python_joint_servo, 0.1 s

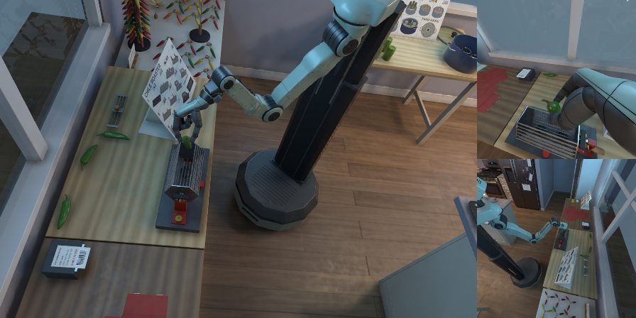R joints 24 31 109 9 -95 45, 712 -193 322, 41 40 -82, 62 -78 -7, 14, tips 20 33 148, 21 77 150, 8 54 76, -14 52 67. Torso joints 687. Base. Camera 1279 371 1352, -51 -29 -81, -66 74 15
arm.servo_j([0.419, 0.536, 1.905, 0.153, -1.651, 0.786])
arm.gripper.move(0.014)
arm.move_thumb(0.020, 0.033, 0.148)
arm.move_index(0.021, 0.077, 0.150)
arm.move_middle(0.008, 0.054, 0.076)
arm.move_ring(-0.014, 0.052, 0.067)
torso.move(0.687)
base.move(0.000, 0.000, 0.000)

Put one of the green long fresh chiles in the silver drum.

arm.servo_j([0.417, 0.485, 1.885, 0.177, -1.544, 0.810])
arm.gripper.move(0.000)
arm.move_thumb(0.021, 0.052, 0.143)
arm.move_index(0.023, 0.058, 0.143)
arm.move_middle(0.008, 0.054, 0.075)
base.move(0.000, 0.000, 0.001)
